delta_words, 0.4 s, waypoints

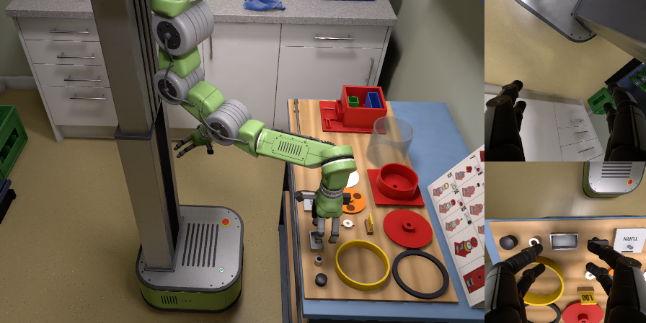R 234 1000 769, 0 100 0, 2 0 100, 68, tips 18 -42 147, 18 42 146, -18 42 147, -18 -42 146. L -197 1348 1453, -43 87 26, -82 -25 -51, 126, tips 18 74 147, 18 -74 147, -18 -74 147, -18 74 147. Base. Camera 1939, 1 70 71, 100 -1 0

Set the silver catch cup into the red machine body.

R down 5 away 1 tipaway 0 open 1t500500500i500500500m500500500r500500500 L right 0 tipaway 0 B500500500
